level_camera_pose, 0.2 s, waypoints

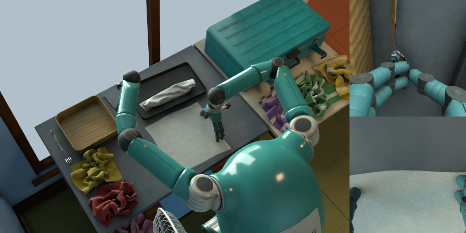R 198 1670 979, 0 100 -1, 50 0 -87, 126, tips 0 -74 145, 12 72 146, -12 73 147. L -186 1659 1031, -18 98 -11, 80 21 56, 0, tips 0 9 144, 12 -6 146, -12 -6 146. Base. Camera 2466, 2 85 52, 100 -2 0
R550917495500600499550500413126t500500500i500500500m500500500 L453915508482598489580521556000t500500500i500500500m500500500 B500500500

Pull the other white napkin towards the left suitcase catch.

R555918498500600499549499413126t500501501i500500501 Lt500483491i500514493m500513493
